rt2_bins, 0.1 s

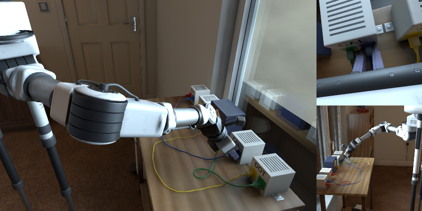R 881 146 37, 57 23 -79, 37 -93 0, 14. Base. Camera 714 -459 538, -16 87 -47, 98 18 0

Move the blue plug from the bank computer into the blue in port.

0 128 128 128 128 128 128 255 128 128 128
